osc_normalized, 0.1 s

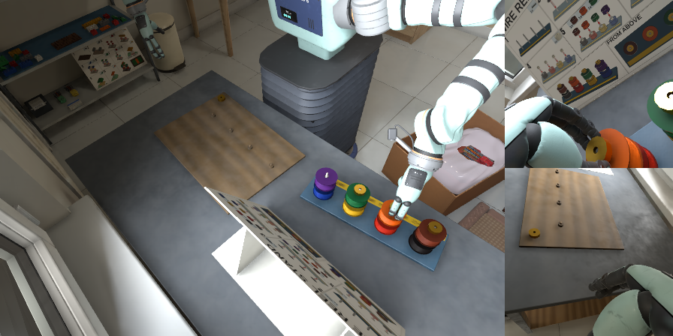R 423 -366 902, -45 -3 -89, 64 69 -34, 81, tips 13 -10 103, 18 89 104, 3 90 105. L 414 557 847, -1 1 -100, -94 -33 1, 20, tips 12 -23 104, 20 -57 105, 5 -55 105. Base. Camera 873 617 1500, -38 -47 -80, -72 70 -7

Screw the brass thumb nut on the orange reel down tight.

[0.000, 0.000, 0.000, 0.000, 0.000, 0.000, -1.00, 0.000, 0.000, 0.000, 0.000, 0.000, 0.000, 0.000, 0.000, 0.000, -0.001, -0.002, -0.002, -0.003, 0.003, 0.030, 0.55, -0.004, 0.025, 0.006, 0.000, -0.016, 0.003, 0.000, -0.013, 0.003, 0.000, 0.000, 0.000]
